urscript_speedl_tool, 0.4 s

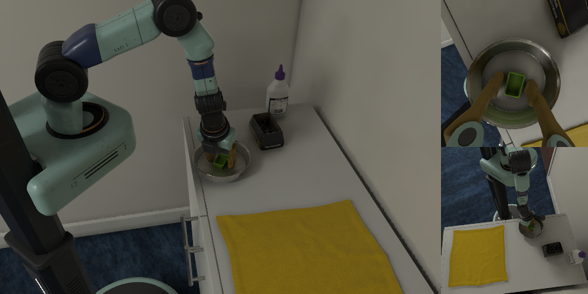R 1 645 701, 11 96 25, 91 0 -42, 43. Camera 679, 0 65 76, 100 0 0

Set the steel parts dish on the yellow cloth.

speedl(in_tool([0.014, -0.007, -0.048, -0.09, -0.05, -0.03]), a=5)
rq_move(146)
